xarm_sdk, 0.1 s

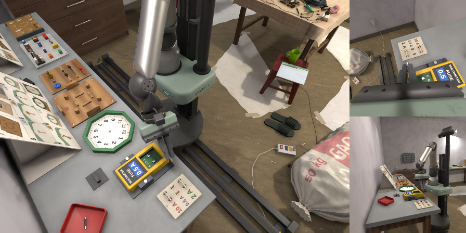R 406 438 87, 15 59 -80, 97 -26 -1, 5. Camera 598 686 697, -40 -45 -80, -73 68 -2
arm.set_servo_cartesian([406.4, 437.5, 86.7, -179.1, -37.2, 74.6])
arm.set_gripper_position(38)

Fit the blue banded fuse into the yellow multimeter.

arm.set_servo_cartesian([429.5, 400.9, 85.3, -179.1, -40.1, 81.1])
arm.set_gripper_position(0)
